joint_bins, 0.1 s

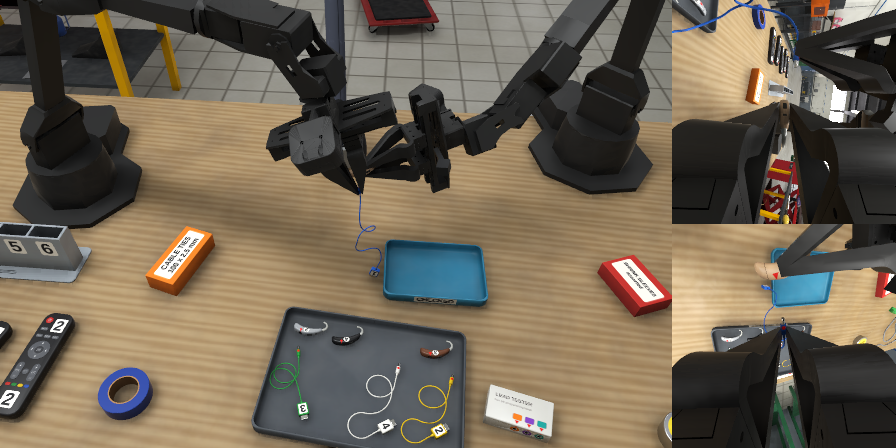R joints 59 21 70 4 69 65, 322 -4 194, 12 34 -93, 9 93 35, 4. L joints 56 4 126 136 34 120, 267 17 180, 17 -96 -24, -1 -24 97, 8. Camera 826 -71 633, -71 6 -71, 9 100 -1

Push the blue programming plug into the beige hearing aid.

130 127 131 127 126 130 0 128 128 128 128 128 128 13
